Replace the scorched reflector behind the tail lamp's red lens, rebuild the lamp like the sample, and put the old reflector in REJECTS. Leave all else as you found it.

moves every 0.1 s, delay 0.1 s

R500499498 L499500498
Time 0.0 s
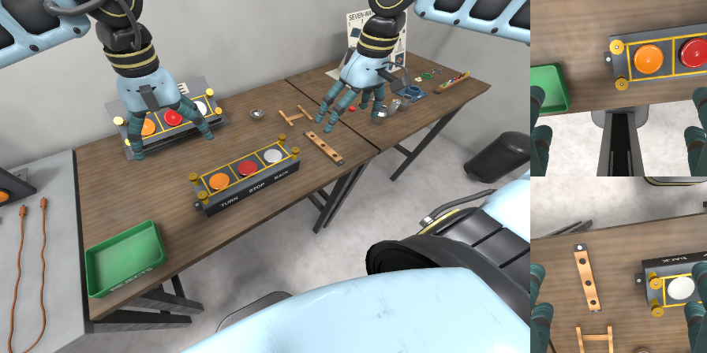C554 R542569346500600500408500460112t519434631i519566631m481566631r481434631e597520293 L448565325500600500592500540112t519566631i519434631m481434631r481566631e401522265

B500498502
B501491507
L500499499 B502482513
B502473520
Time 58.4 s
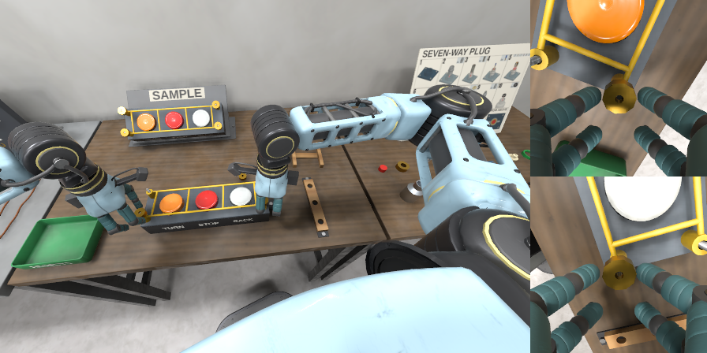C554 R497607311500600500538500593024t518480631i519520630m481519630r481481630e572554322 L413607304501600500526500403023t519520630i519481630m481482630r481518630e373547239

R494500490500568500500t500504501i500502501m500497501r500503501e492499504 L500499509501568500500t500502501i500498501m500503501r500497501
R496500493500545500500t500499500m500497501r500503501e494498503 L501499506501544500500
Rt500502499i500497499m500499500r500502500e496501501 L501499503500522500500t500496499i500507498m500506498r500495498
Rt500507497i500488496m500492497r500508497 Lt500489497i500516495m500513495r500489495
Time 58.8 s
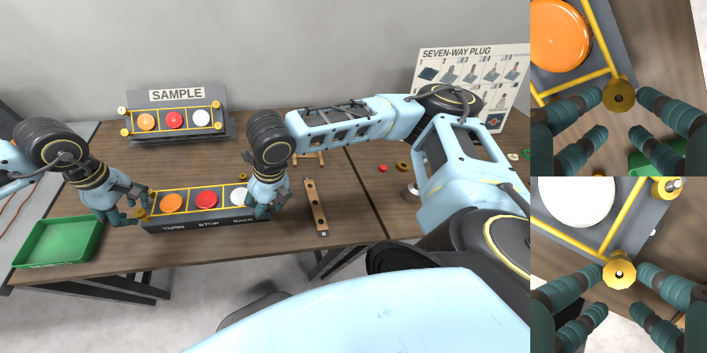C554 R495607309500600500583500555024t518481631i519521631m481516631r481484631e570554323 L413607307501600500468500405025t519521631i519480631m481485631r481515631e374546241

Rt500510497i500484495m500488495r500511495 Lt500485495i500521491m500518492r500483492
Rt501506499i500491498m500495498r500505498 Lt500487495i500520492m500514494r500487494
Rt501506498 Lt500486495i500520492m500509496r500491496
R502499501500486500500 L500499496500487500500r500492497
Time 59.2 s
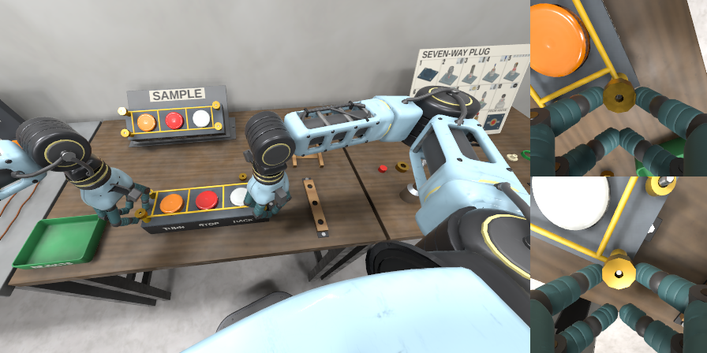C554 R495608308500600500584500554021t519482631i519519631m481509628r481491628e570555323 L413607307501600500465500406020t519518631i519482631m481495627r481507627e374546241

R505499504500463500500i500491497 L500499493500463500500
R507499507500441500500t500506498i500490497 L500499489500440500500
R507499509500427500500t500507498i500488496m500498499r500502499 L502499487500427500500
R505499511500421500500t500509497i500486495m500496498r500504498e508495498 L505499487500422500500
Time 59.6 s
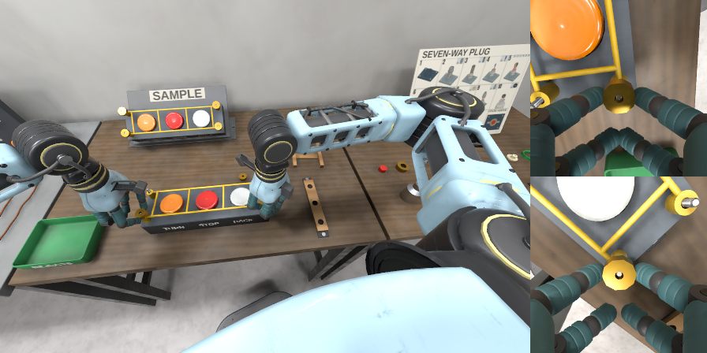C554 R497607310500600500556500583020t519482631i519519631m481510628r481490628e571555323 L413607305501600500506500400019t518518630i519482631m481495627r481507627e374546240

R502499512500419500500t500510496i500485494m500494497r500506497 L507499488499420500500
R499499512500419500500t499511496i500483493m500493497r500506497 L509499490499419500500e499498498
R497499511500419500500t499512496i500481493m500493497r500507497 L511499492499418500500e501497502
R494499510500419500500 L512499494500418500500e502497504
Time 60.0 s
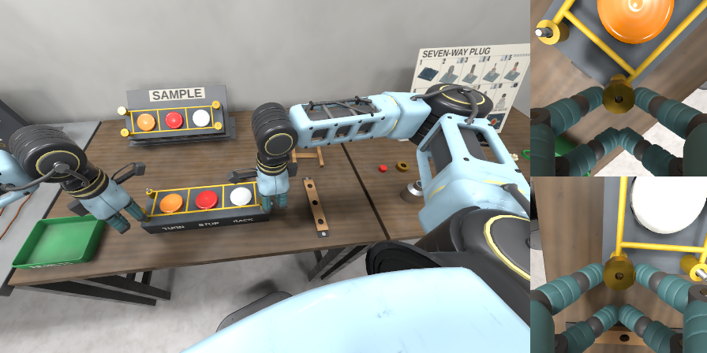C554 R497607314501600500461500592019t518483630i519518631m481506627r481494627e573553322 L416607301500600500587500451019t518518630i519482631m481495627r481507627e373546238

R492499508500418500500 L513499497500418500500e502497505
R490499506500418500500 L513499500500419500500
R488499504500418500500 L513499503500419499500
R488499501500419500500e487497505 L511499505500418499500
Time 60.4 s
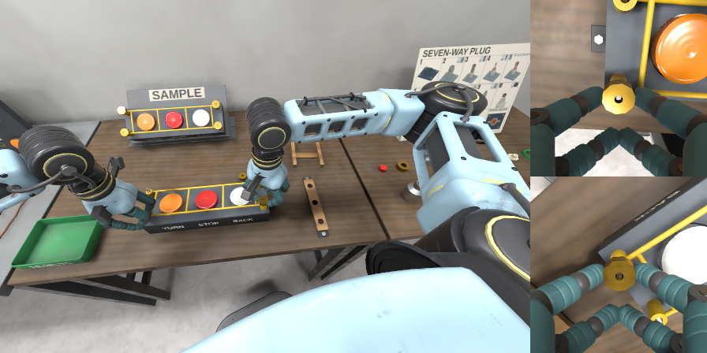C554 R494607317501600500404501526019t518483631i519518631m481506627r481494627e570553324 L420606301500600500593500537019t518518630i519482631m481495627r481507627e374545240

R487499498500419500500 L510499507500418499500
R488499495499419500500 L508499509500418500500e506498513
R489499492499418500500 L505499511499419500500e506498513
R491499490500418500500 L502499512500419500500t500488496i500521491e506497512
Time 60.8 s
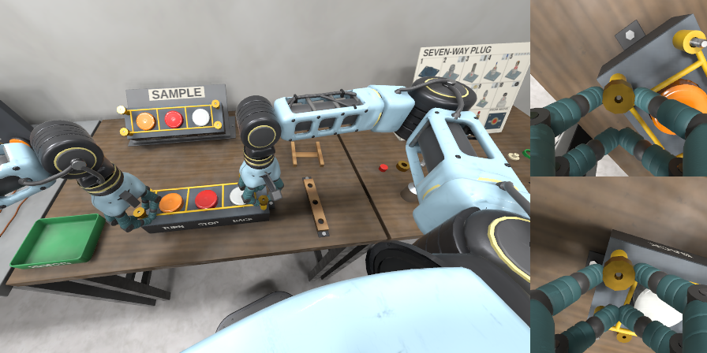C554 R490607316501600500419500441019t518483631i519518631m481506627r481494627e566552325 L422606304500600500528500596019t518517630i519482631m481495627r481507627e375545243

R493499488500418501500 L500500512500419500500e505499510
R496499486500419501500 L497499511500419500500e503498506
R499499486500419500500 L494499510500418500500e502499504
R500499490500446500500t500506498i500491497m500497499r500503499 L495499506500445500500t500494498i500511496m500504498r500496498e501499502
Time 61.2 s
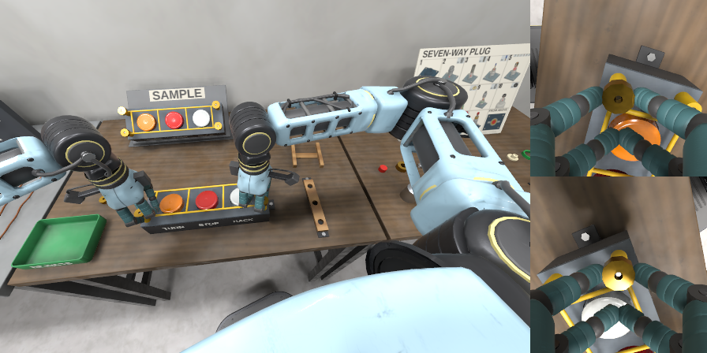C554 R488607313500600500496500400019t518482631i519518631m481506627r481494627e563552326 L422607307500600500443500582019t518517630i519482631m481495627r481507627e377545246

R500499497500493500500t500501500i500501500m500501500r500500499 L500499500500493500500t500499500i500499500m500501500r500501500e501501502
R500499504500538500500t500498500i500502500m500502500r500498500 L504499494501538500500t500502500i500498500m500498500r500502500
R502499509500565500500t500496500i500504500m500504500r500496500 L506500490501565500500t500504500i500496500m500496500r500504500
R504500510500576500500t500494500i500507500m500510502r500489502 L505500487501576500500t500507500i500494500m500488502r500510502
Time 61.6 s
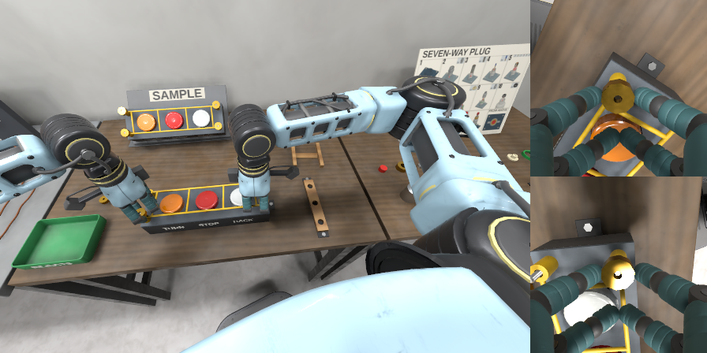C554 R488607313500600500482500402025t518479631i519520631m481508627r481492627e564552326 L422607307501600500455500589025t518520631i519479631m481493627r481509628e377545245

R507500510500580500500t500494500i500505500m500512503r500487503 L503500486500580501500t500507500m500486503r500512503e497500494
R509500509500581500500t500498500i500502500m500512503r500488503 L500499486500581501500t500503500i500498500m500487503r500512503e496499492
R511500507500581500500m500509502r500492502 L497499487500581500500m500491502e496498491
R512499505500581500500r500495502 L494499488500581500500t500499500r500505501
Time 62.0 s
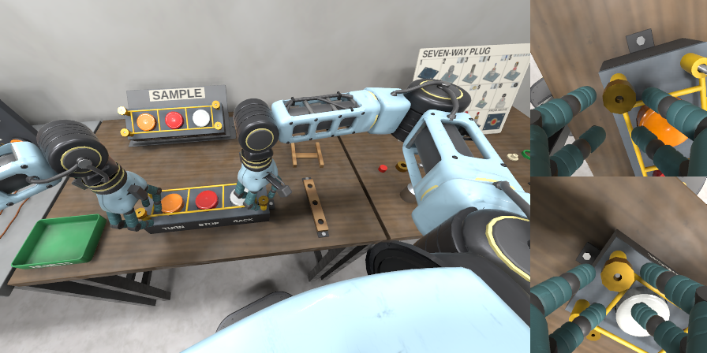C554 R491607316500600500413500451034t518475631i519525631m481521630r481479630e566553325 L422607303500600500540500592035t518526631i519475631m481479630r481521631e375545243

R513499502500581500500m500503501r500497501e512501495 L492500490500581500500
R513499499500581500500m500502501e512500495 L490500492501581500500m500498500r500502500
R513500496500581500500e511499495 L489500494501581500500
R511500493500581500500r500499500e510500496 L488500497501582500500r500501500
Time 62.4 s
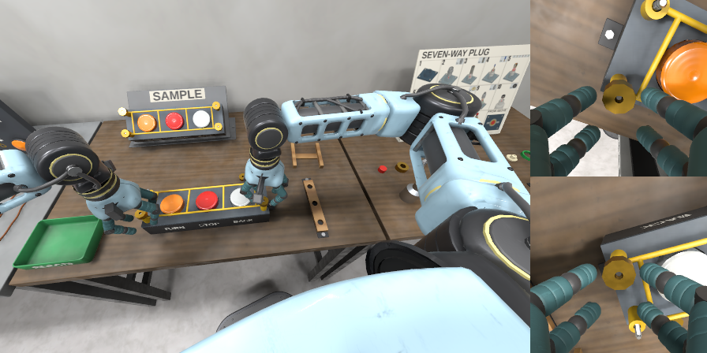C554 R494608317500600500407500538033t518475631i519524631m481524631r481476631e571554323 L419608301501600500597499526034t518525631i519475631m481476631r481524631e373546239

R510500490500582500500e508499497 L487499500501582500500
R508500489500582500500 L488499503501581501500
R506500487500582500500 L489499506501581501500
R503499487500581500500t501503499i500496499m500496499r500503499 L491499508500581501500t500499500i500504499m500502500r500497500
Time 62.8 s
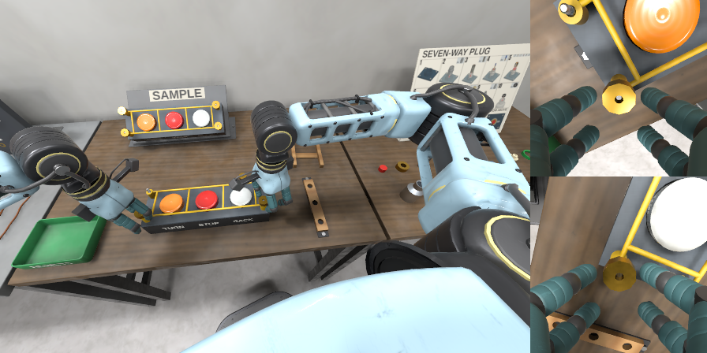C554 R497607314500600500472500596033t518475631i519524631m481525631r481476631e573553322 L415606301500600501580500441034t518525631i519475631m481476631r481524631e373546237

R500499486500581500500t500507498i500490497m500489497r500510497 L493500509500582501500t500494499i500510497m500509498r500491498e502501506
R497499487500581500500t500505500i500495500m500495500r500504500 L496500511500582500500t500490500i500505500m500510500r500496500e503500508
R494500488500581500500t500503501i500500501m500497501r500503501 L499500512501582500500t500496501i500503501m500504501r500496501e504500510
R494500490499568500500t500502501i500503501m500498501r500501501 L500500510501568500500t500502501i500497501m500502501r500497501e504499509
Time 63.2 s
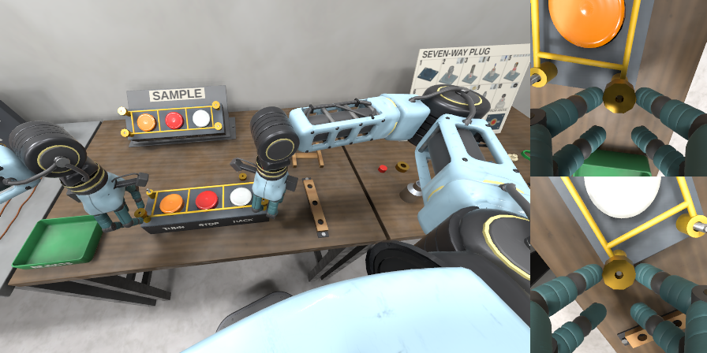C554 R497607310500600500548500588023t518480630i519520630m481518630r481481630e572554322 L413607304500600500514500401022t518519631i519481630m481483630r481519630e373547239

R496500494500544500500t500499500m500496500r500503501 L501499506501544500500m500502501r500496501e502499505
R498500497500522500500m500497500r500504500 Lt500495499i500505499m500504499r500497499
Rt500505498i500492498m500495498r500505498 L501499500t500489497i500513496m500511496r500491496
R500499498500503500500t500511497i500485495m500489495r500511495 Lt500485495i500520493m500517493r500484493
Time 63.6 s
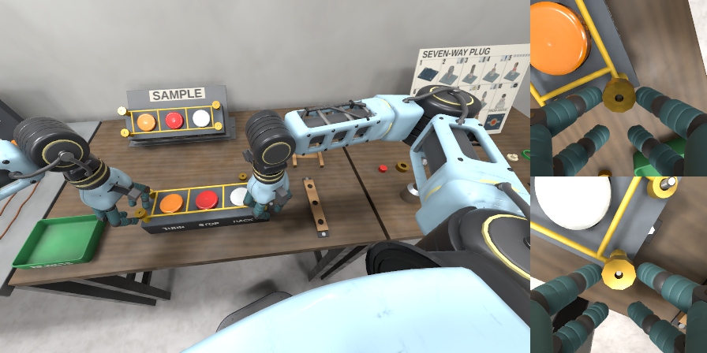C554 R495607309500600500584500554024t518481631i519521631m481515631r481485630e570555323 L413607307501600500466501406021t518518631i519481631m481487630r481514630e374546241

Rt500514495i500479492m500483492r500516492 Lt500486495i500519493m500515493r500485493
R501499499i500482493r500513494 Lt500486495i500520492m500511495r500489495
Rt500512496i500481493m500491497r500508497 Lm500508496
Rm500493497
R501499500500496500500 L501499499500496500500
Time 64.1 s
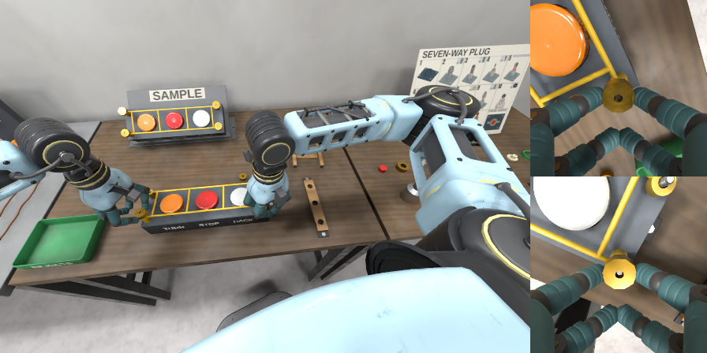C554 R495607308500600500584500554019t518483630i519518630m481505627r481493627e570555323 L413607307501600501465501406019t518517631i519482631m481495627r481507627e374546241

R504499502500475500500 L500499495500475500500
R506499505500451500500 L500499491500451500500
R507499508500432501500 L501499488499432500500
R506499510500424501500e509496497 L503499487499424500500
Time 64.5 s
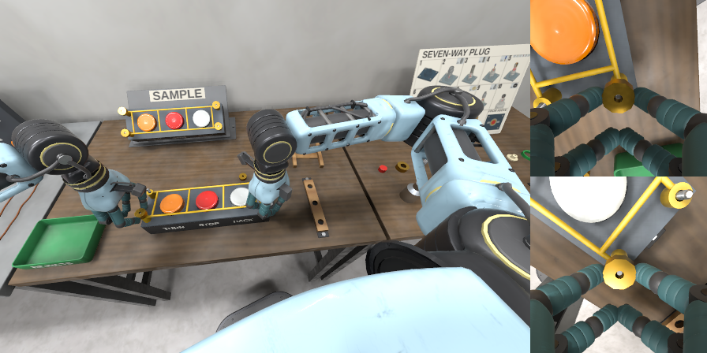C554 R497607310500600500556500583019t518483630i519519630m481505627r481493627e572555323 L413607305500600501506501400019t518517631i519482631m481495627r481507627e373547239

R503499512500420500500e504497498 L506499488499420500500e499498495
R501499512500419500500e502496500 L508499489499419500500e499497498
R498499512500418500500e498497501 L510499491500419500500e500496500
R495499511500419501500e496498502 L512499493500419500500e500499502
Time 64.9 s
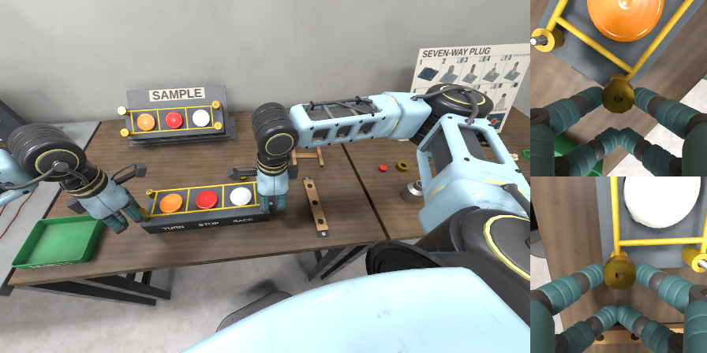C554 R497607314501600500471501596019t518483630i519519630m481505627r481493627e573553322 L415607301500600500581500441019t518517631i519482631m481495627r481507627e373546238

R492499509500419501500e492499503 L513499496500418499500e502498505
R490499507500418500500e490500504 L513499499500418499500
R488499504500418500500e488500505 L513499502500418499500
R487499502500418500500e486500505 L512499504500419500500
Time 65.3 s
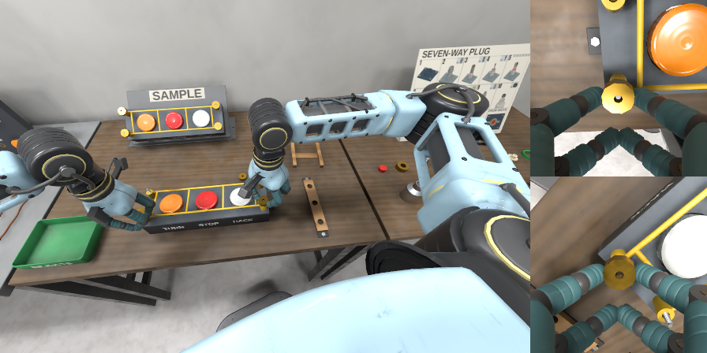C554 R494608317501600500407501537019t518483630i519518630m481505627r481493627e570554323 L419607300500600500596500527019t518517631i519482631m481495627r481507627e373546239

R487499498500418501500e487498505 L510499507500419500500
R487499496500418501500 L508499509500419500500
R488499492500419500500 L506499510500418500500
R490499490500419500500 L503499511500418499500
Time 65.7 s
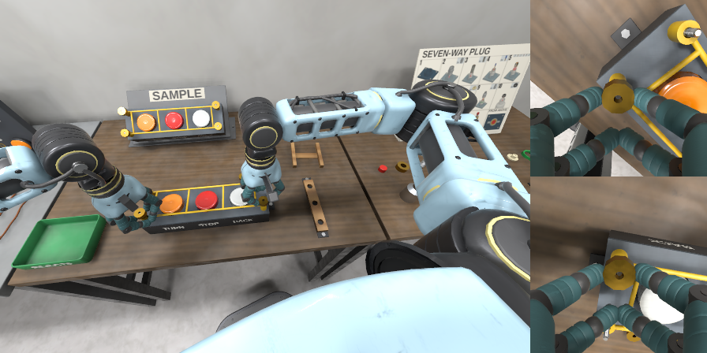C554 R490607317500600500413500450019t518483631i519518630m481505627r481493627e566552325 L422606303500600500539500592019t518517631i519482631m481495627r481507627e375545243

R492499488500419500500 L500499512500418499500e506498511
R494499486500418500500 L498499511500418500500
R497499485500418500500e493498502 L495499510500419500500
R500499486500426500500t500510497i500486495m500495498r500506498e495497501 L494499508500427500500t500490496i500515494m500506497r500494497
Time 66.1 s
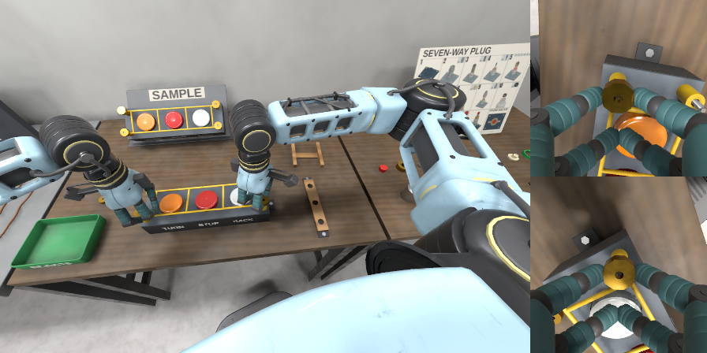C554 R488606313500600500485500401019t518483631i519518630m481505627r481493627e563552325 L422606307500600500452500588019t518517631i519482631m481495627r481507627e377544245

R501499493500468500500t500503499i500495499m500498499r500502499e498498500 L497499503500468500500t500497499i500505498m500502499r500498499
R501499500500516500500t500499500i500501500m500501500r500499500e500499500 L502499497500516500500t500501500i500499500m500499500r500501500
R502500507500554500500t500497500i500503500m500503500r500497500 L505500491500554500500t500503500i500497500m500497500r500503500
R503500510500572500500t500496500i500505500m500505500r500495500 L506500488501572500500t500505500i500496500m500495500r500505500
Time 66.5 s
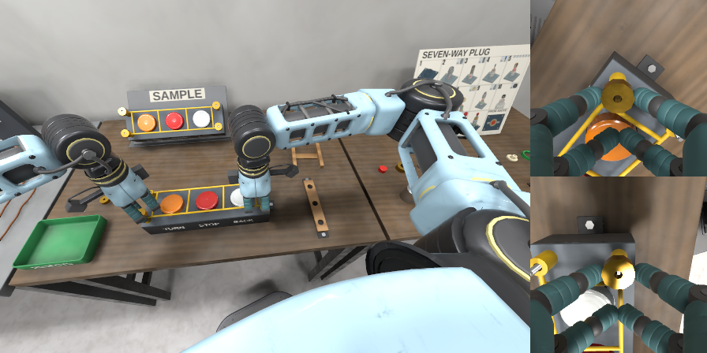C554 R488607313500600500493500400023t518480631i519520631m481507627r481492627e563552326 L422607307500600500446500584023t518519631i519480631m481493627r481508627e377545246

R505499510500579500500t500494500i500507500m500513502r500489502 L504499487501579500500t500507500i500493500m500487502r500512502
R507499509500580500500t500495500i500505500m500514503r500488503e509499498 L501499486501580500500i500496500m500486503r500512503
R510499508500581500500t500498500i500501500m500512503r500489503 L498500487500581501500t500502500i500499500m500488503r500511503e496499492
R511500506500581500500m500508502r500493502 L496500487500581501500m500492502r500507502
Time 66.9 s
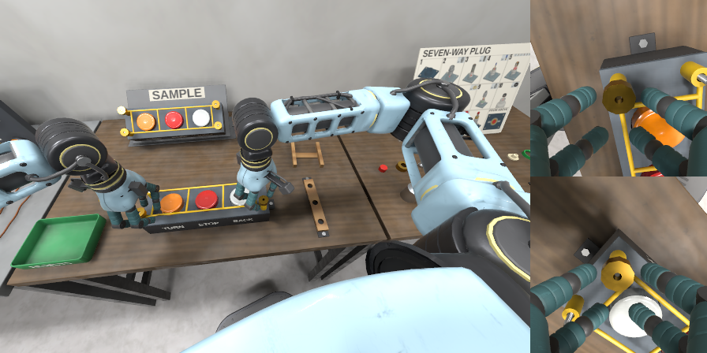C554 R490606316500600500419500442035t518475631i519525631m481520630r481480630e566552325 L422606304500600500529499596035t518525631i519475631m481480630r481520630e375545243

R513500503500581500500r500496501 L493499489500581500500
R513500500500581500500 L491500490500581500500
R513500497500582499500r500498500 L489499493501582500500
R512499494500582499500 L488500496501582500500r500501500e497500492
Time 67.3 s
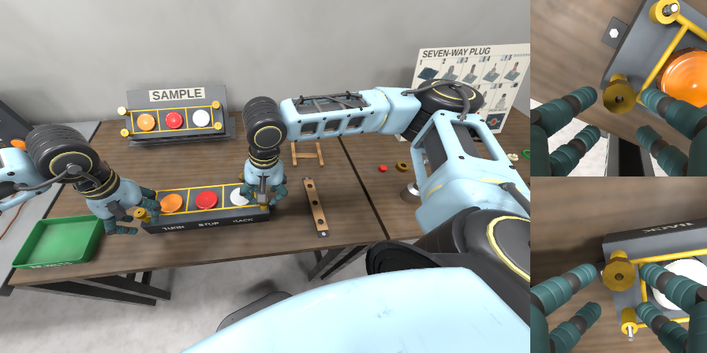C554 R494607317500600500404500527033t518475631i519524631m481524631r481477631e570552323 L419607301500600500593500537033t518525631i519475631m481476631r481523631e373546239

R511499492500581500500 L488499499501582500500
R509499490500581500500 L488499502501581500500
R507500488500581500500 L489499504500581500500
R504500487500582500500e500502499 L490500506500581501500
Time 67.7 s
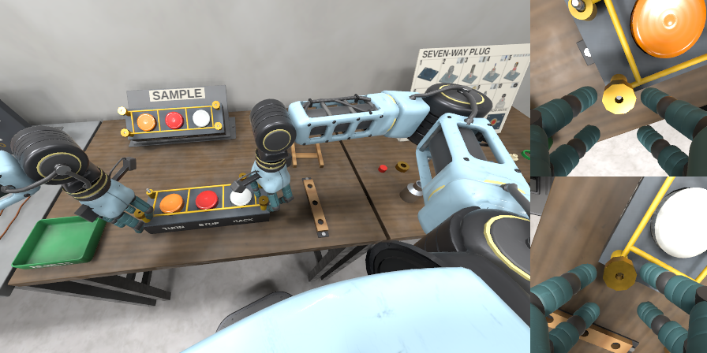C554 R497607314500600500461500592033t518475631i519524631m481524631r481475631e573554322 L416607301501600500587500450033t518525631i519475631m481476631r481524631e373546238

R501500487500582500500t500504499i500494499m500494499r500506499e499499501 L492500509501581501500t501496499i500506499m500506499r500494499
R498500487500582500500t500505500i500496500m500496500r500504500 L494500510501582500500t501496500i500504500m500504500r500496500e503499507
R496499487500581500500t500507500i500494500m500496500r500509500 L497500511501582500500t500490500i500504500m500504500r500496500
R494499489500577500500t500504501m500496501r500503501 L500499511501578500500t500496501i500504501m500504501r500496501
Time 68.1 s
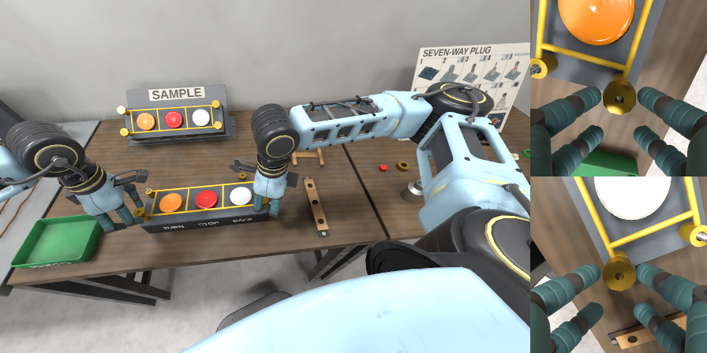C554 R497606310500600500548500587024t518480631i519521631m481520631r481480631e572553323 L413606304501600500514500401025t519520631i519479631m481480631r481520631e373546239

R495500492500556500500t500504500i500499500r500504500 L501499508501556500500i500504500
R497500495500532500500t501500500i500501500m500496500r500503500 L501499505500532500500t500502499i500499500m500504500r500496500
Rt500504499i500494499m500496499r500505499 Lt500495498i500505498m500504498r500496498
R500500499500505500500t500509497i500487496m500490496r500511496 Lt500489497i500512496m500510496r500490496
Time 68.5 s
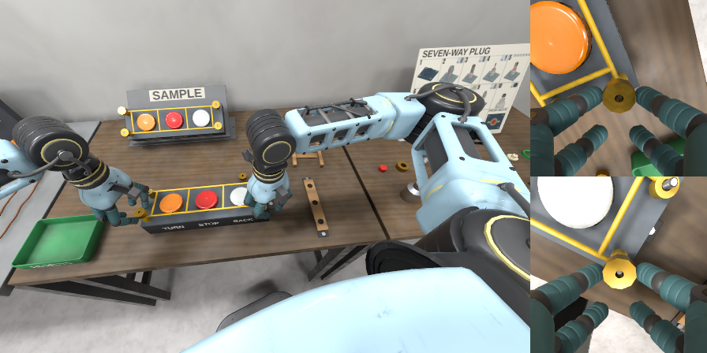C554 R495607309500600500584500555023t519481631i519521631m481516631r481485631e570553324 L413607307501600500466500406023t519520631i519480631m481484631r481516631e374546241

Rt500512496i500482494m500486494r500515494 Lt500488497i500515495m500511495r500489495
Rt500507497i500489496m500494497r500506497 Lt500491497i500512496m500507497r500493497
Rt500505498i500492497m500501500r500499500 Lt500490496i500514495m500505498r500495498
R502499500500496500500m500504501r500496501 L500499498501496500500t500489496i500515495m500504499r500496499
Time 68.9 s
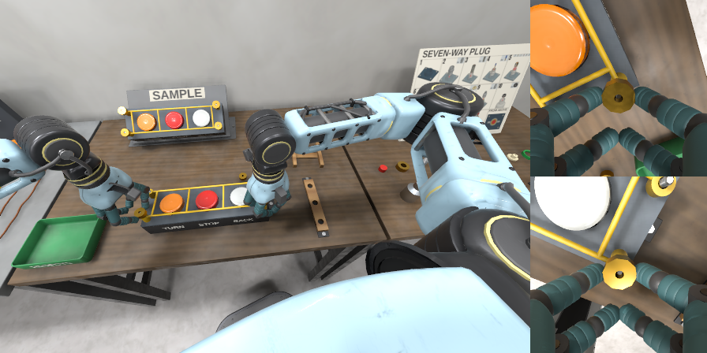C554 R495607309500600500584500554021t518482631i519519631m481508628r481493627e570553324 L413607307501600500465500406020t519518631i519481631m481493627r481507627e374546241

R504499502500475500500t500504499i500494498r500496502 L500499495500475500500m500503499r500497499
R506499505500451500500m500503502 L500499491500451500500t500490497i500514495m500502499r500498499
R507499508500432500500t500504499i500495499m500503501r500497501 L501499489500432500500t500494498i500509497m500497501r500503501e498498494
R506499510500424500500i500494498m500501500r500499500 L503499487500424500500t500495499i500507498m500495502r500505502e498497494
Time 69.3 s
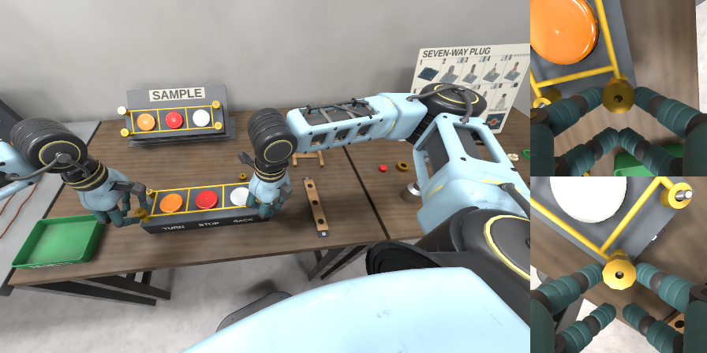C554 R497607310500600500556500583021t518482631i519520631m481512629r481489629e572553323 L413606305501600500506500400020t519518631i519481631m481493627r481507627e373546239

R503499512500420500500t500505499i500493498 L506499488499420500500m500496502r500504502e498497495
R501499512500419500500t500506498i500491497m500497499r500503499 L508499489499419500500t500494498i500509497m500499500r500501500e498498496
R498500512500419500500t500507498i500490497 L510500491499419500500t500493498i500510497e500499500
R495500511500419500500i500489497m500496499r500504499 L512500493500418500500t500492497i500511496m500502499r500498499e501498502
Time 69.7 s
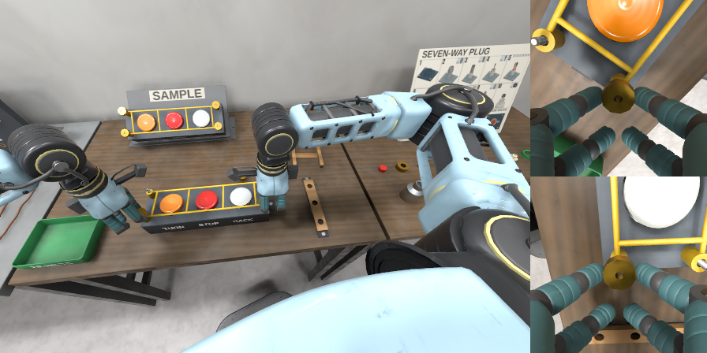C554 R497607314501600500471500596021t518482631i519519631m481511628r481490628e573553322 L415607301500600500581500441021t518518631i519481631m481490628r481510628e373546238

R492499509500418500500t500507498 L513499496500418500500
R490499507500418501500 L513499499500418499500t500493498i500510497
R488499504500418501500 L512499502500419499500
R487499502500418500500e487499505 L512499504500419499500
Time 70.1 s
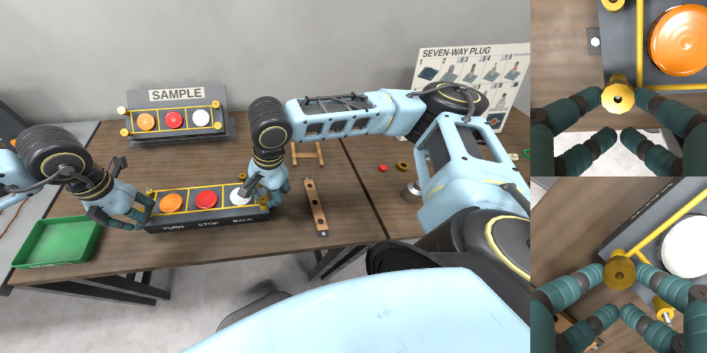C554 R494606317500600500407500537021t518482631i519519631m481508628r481493628e570553323 L419606301500600500596500527021t518518631i519481631m481491628r481509628e373545239

R487499499500419500500e485498505 L510499506500418500500
R487499496500419500500e485497505 L508500508499418500500
R489500493500419500500e487499504 L506500510499418500500
R490499490500418500500e487498504 L503499511500419500500
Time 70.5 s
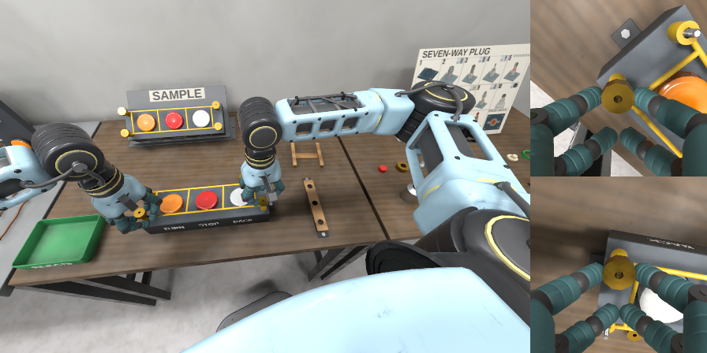C554 R490607317500600500413500451021t518482631i519519631m481508628r481493628e566553325 L422607303500600500539500592021t518518631i519481631m481491628r481509628e375545243

R492499488500418500500e489499503 L500499511500419500500
R494499486500418500500e493499503 L498499511500419500500
R498499486500419500500e496498502 L496499510500418500500
R500499485500419500500e497499501 L493500509500418500500e503500505
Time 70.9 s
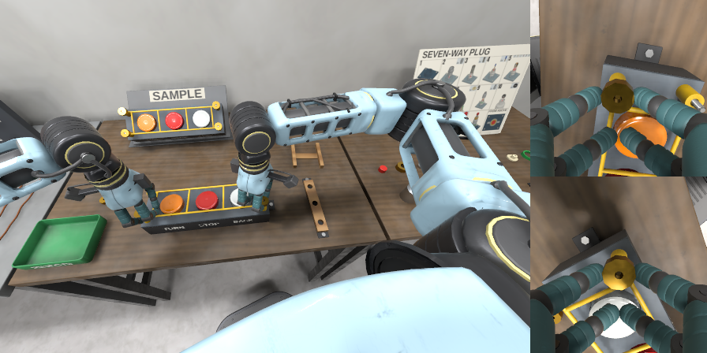C554 R488606313500600500485500401020t518482631i519519631m481508628r481493628e563552326 L422606307500600500452500588021t518518631i519481631m481491628r481509628e377545245

R503499486500419500500e500499500 L491499507500418500500e502498503
R506499487500419500500e502500499 L490499505500419500500e500498500
R509500488500419500500e505499498 L489499502500419500500e498498496
R511500490500419500500e508499498 L488499499500419500500e497500495
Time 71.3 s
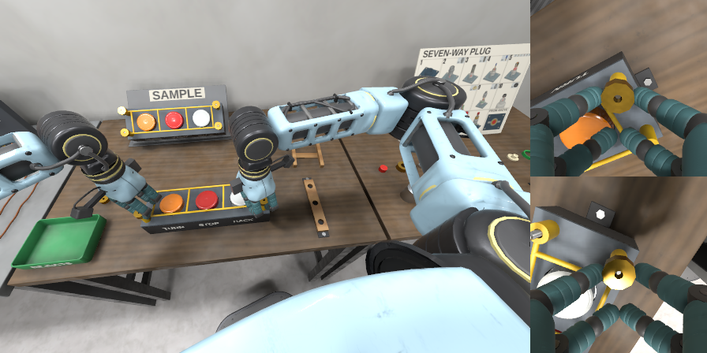C554 R489606309500600500568500426020t518482631i519519631m481508628r481493628e564552325 L419606309500600500402500517021t518518631i519481631m481491628r481509628e377544245

R512500493500418500500e510499497 L488499496500419500500e497500494
R513499496499423500500e513498497 L489499495500423500500e496498492
R510498498500443500500e508498497 L493499495500444500500
R506496499 L497497497500467500500
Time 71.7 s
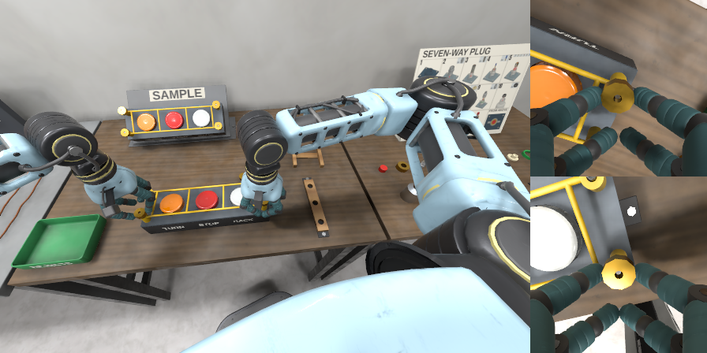C554 R493606308500600500600500500020t518482631i519519631m481508628r481493628e567551325 L415606309500600500421500439021t518517631i519481631m481491628r481509628e376544243

R503489499500486500500 L499489498
R502482500500500500500 L501481502500499500500
R505477508500523500500t500506498i499492497m500502500r500499500 L506476518500522500500t500496499i499508498m500497502r500503502
R510477518500547500500t500505498i499493498m500503501r500497501 L512476537500545500500t500497499i499506498m500495502r500505502
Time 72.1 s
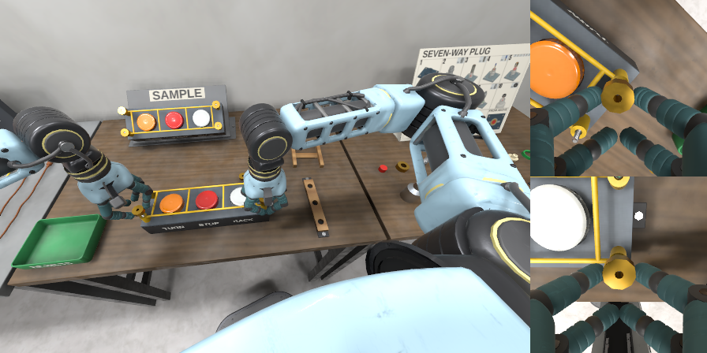C554 R494602308500600500600500506021t518482631i519519631m481508628r481493628e569549324 L415602310500600500424500435021t518518631i519481631m481491628r481509628e376542244

R515483529500566500500t500506499i499492498m500502501r500498501 L518483556500563500500i499506498
R520490536500575500500t500506498i499490497m500500501r500500501e523495490 L522493567501571500500t500496499i499507498
R522496540500578500500t500507498i499489496m500498499r500502499e525497489 L524509569501575500500t500495499i499508498m500500499r500499500
R523499541500579500500i499489496m500498499e522498489 L523525565502577500500t500494498i499509497m500502499r500498499
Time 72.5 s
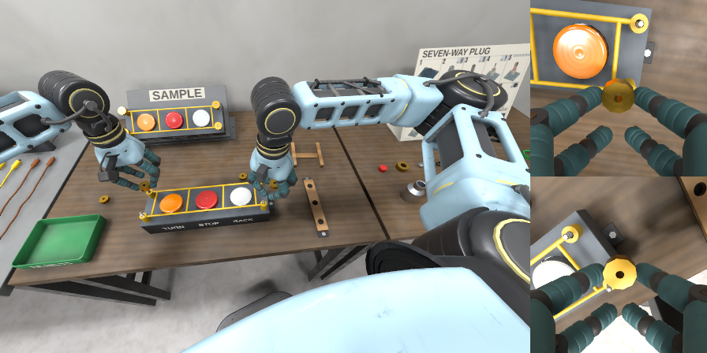C554 R499598319500600500576500435020t518483631i519519631m481510629r481492629e575548321 L421599329501600499400501501021t518518631i519481631m481487629r481513630e388542260

R523503541500580500500i499489496e518502490 L518545550502577500500i499510497m500503499r500497499
R522507540500580499500e517502491 L512559534502576501500t500493498i499511497m500503499r500497499
R520515538500580499500 L506565518502570501500i499511496
R518523534501580499500 L502560507502560501500i499511496
